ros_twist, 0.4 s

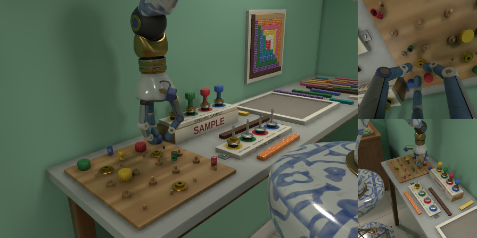R 492 164 60, -1 -2 -100, 61 79 -2, 26, tips 0 -21 146, 18 11 146, -18 11 146. Base. Camera -80 468 314, 80 -51 -32, -54 -84 -4

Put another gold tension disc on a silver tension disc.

twist: {linear: {x: 0.009, y: 0.014, z: -0.017}, angular: {x: 0.00, y: -0.01, z: -0.05}}
gripper: {position: 0.026}
thumb: {thumb_x: 0.000, thumb_y: 0.000, thumb_z: 0.000}
index: {index_x: 0.000, index_y: 0.000, index_z: 0.000}
middle: {middle_x: 0.000, middle_y: 0.000, middle_z: 0.000}
cmd_vel: {linear: {x: 0.000, y: 0.000}, angular: {z: 0.000}}
